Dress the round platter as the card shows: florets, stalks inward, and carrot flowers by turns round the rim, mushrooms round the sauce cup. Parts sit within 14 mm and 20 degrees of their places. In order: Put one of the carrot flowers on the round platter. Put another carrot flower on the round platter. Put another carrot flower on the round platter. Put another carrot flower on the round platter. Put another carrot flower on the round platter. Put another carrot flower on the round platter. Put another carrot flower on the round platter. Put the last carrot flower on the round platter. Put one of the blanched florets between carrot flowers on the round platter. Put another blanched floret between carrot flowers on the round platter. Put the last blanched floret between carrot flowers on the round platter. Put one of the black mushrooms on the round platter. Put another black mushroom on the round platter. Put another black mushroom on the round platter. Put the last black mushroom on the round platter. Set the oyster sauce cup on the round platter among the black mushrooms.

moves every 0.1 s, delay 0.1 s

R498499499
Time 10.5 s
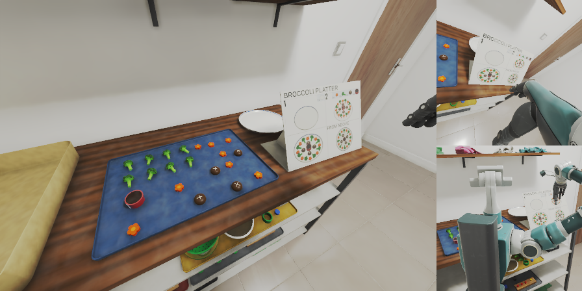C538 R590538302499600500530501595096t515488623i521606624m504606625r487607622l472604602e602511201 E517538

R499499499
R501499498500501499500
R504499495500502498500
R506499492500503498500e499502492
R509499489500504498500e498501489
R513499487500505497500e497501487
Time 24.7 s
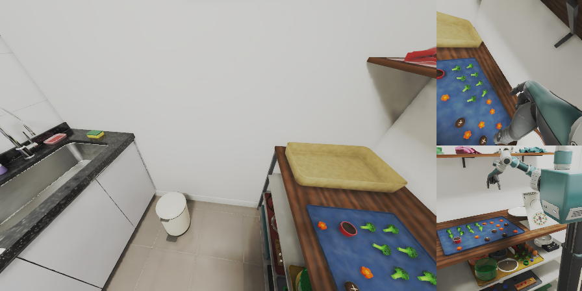C538 R634584234500600500595500532056t515498624i516594625m506544574r490540566l479539560e588568153 E517538

R522529495499529500500t500513500i500487500e510492507
R526534494499534500500t500514500i500487500e516493513
R528538493499537500500t500509500i500493500r500500499l500500499e519494516
R528540493499537500500t500499500i500499500r499500500e522495521
R526541494499535499500t500501500i500498500e522495522
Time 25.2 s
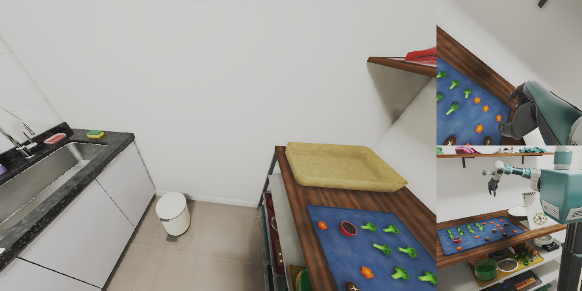C538 R646598231499600500598501482030t515515624i516577625m506544574r490540566l479539560e593565158 E517538

R523542494499532499500t500502500e521497523
R519541495500526499500t500504500e517499520
R513539496500519499500t500511499i500490499m500500499r501500499e514499518
R507536498500511499500t500501500i499500500m499500500r501500500e510500514
R503533498500505499500m500500501
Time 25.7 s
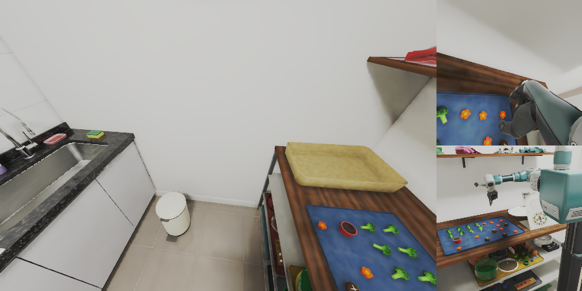C538 R657620228500600500577500436025t515519624i516573625m506544574r490540566l479539559e603564168 E517538

R500528499500502500500t500496500m500500501l500500501
R499522500
R499514500
R499508500
R498503500
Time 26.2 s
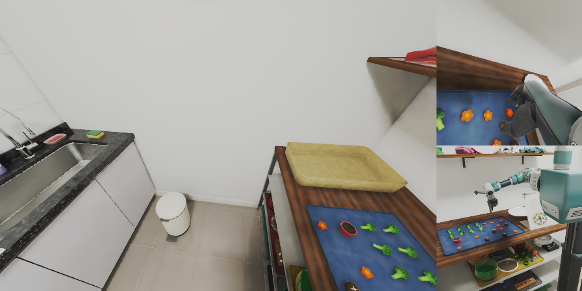C538 R658635228500600500573500432026t515518624i515575625m506544575r490540566l478539560e605564172 E517538

hold
hold
hold
E490501
E469503
E439507
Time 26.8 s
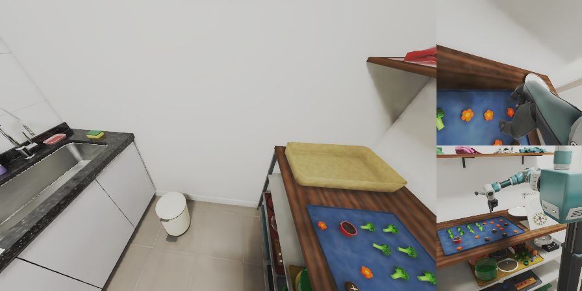C538 R658635229500600500574500432026t515518624i515575625m506544575r490540566l478539560e606564173 E517538

E408510
E379513
E356515
E341517
E333518
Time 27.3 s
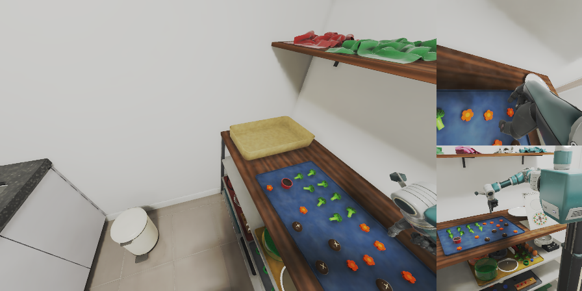C542 R634634316500600500598500482026t515518624i515575625m506544575r490540566l478539560e619562241 E484541

E335518
E344517
E362515
E387512
E417509
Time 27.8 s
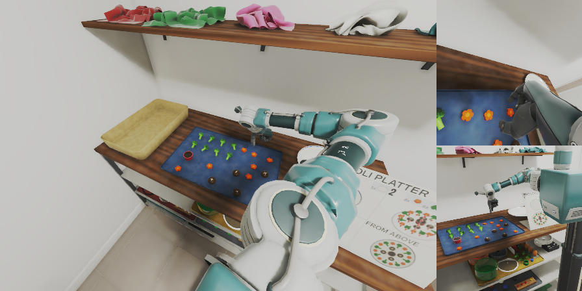C547 R536632387500600500583500555026t515518624i515575625m506544575r490540566l478539560e578561323 E441546

E451505
hold
hold
hold
hold
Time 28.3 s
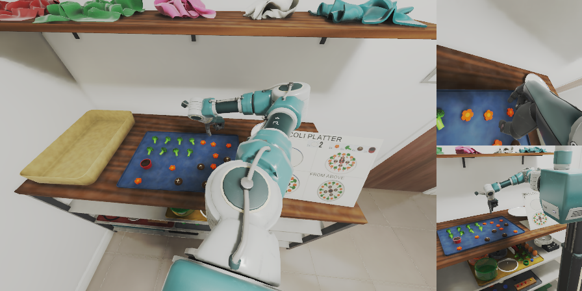C548 R489632392500600500564500577026t515518624i515575625m506544575r490540566l478539560e548560343 E424548

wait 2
R499501499
R499504500
R498509501
R498513501501500500500
R498518501
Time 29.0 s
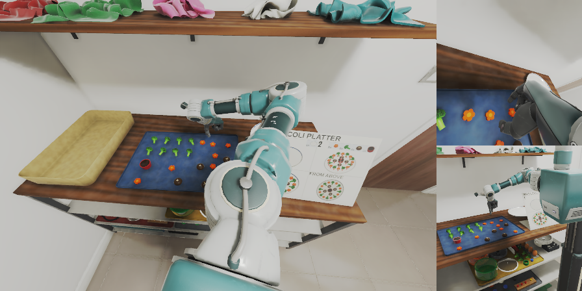C548 R489635393500600500564500577026t515518624i515575625m506544575r490540566l478539560e547560344 E424548

R499522501
R499523501
R499521500
R499516499
R501511499
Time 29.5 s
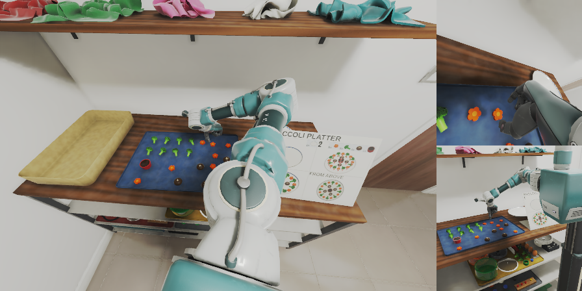C548 R488646394500600500564500577026t515518624i515575625m506544575r490540566l478539560e542559346 E424548

R500505499
hold
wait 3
R501500498
hold
R501499499
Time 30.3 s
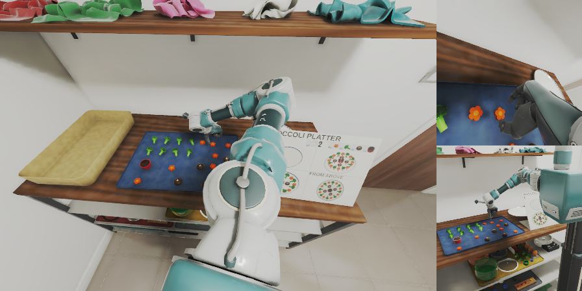C548 R488648394500600500564500577026t515518624i515575625m506544575r490540566l478539560e540559347 E424548

hold
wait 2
R500501498
R500503498
R500505499
R500505499
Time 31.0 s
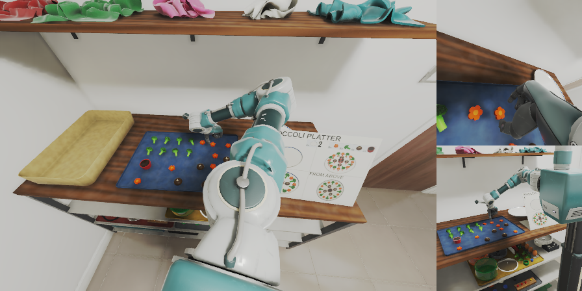C548 R488649394500600500564500577026t515518624i515575625m506544575r490540566l478539560e540559347 E424548

R500505499
R500505499
R500505499
R500505498
R501505498
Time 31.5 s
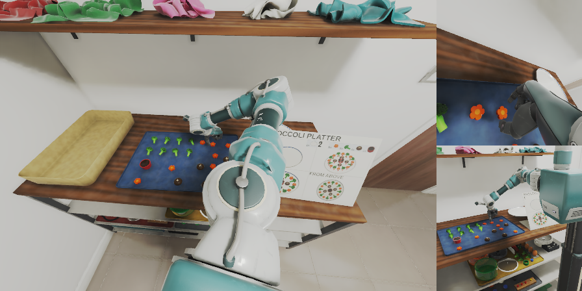C548 R488652394500600500564500577026t515518624i515575625m506544575r490540566l478539560e538559348 E424548

R501504499
R500504499
R500504499
R500504499
R500503499
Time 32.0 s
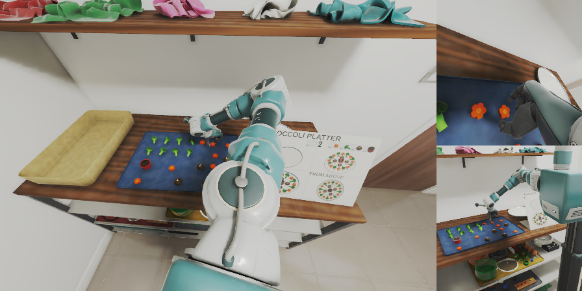C548 R488655394500600500564500577026t515518624i515575625m506544575r490540566l478539560e536559349 E424548

R500503499
R501504499
R501504499
R500504499
R500499499
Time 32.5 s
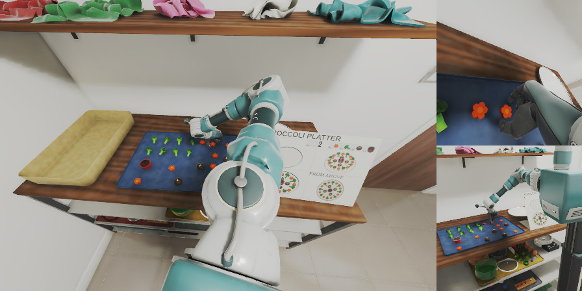C548 R488657394500600500564500577026t515518624i515575625m506544575r490540566l478539560e535559350 E424548

hold
hold
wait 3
Rt500502500i500498500
Rt500508500i500492500
Rt500512500i501488500
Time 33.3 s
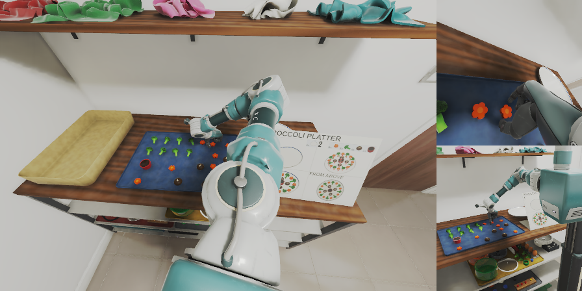C548 R488657394500600500564500577026t515518624i515575625m506544575r490540566l478539560e535559349 E424548

Rt500511500i501489500
Rt500502500i500496499m500500499l501500499
R500500498t501505499i501493498m500500497r500501498l501500498
Rt501507498i501492497r500500497l501500497
Rt500504499i500496499m500500497
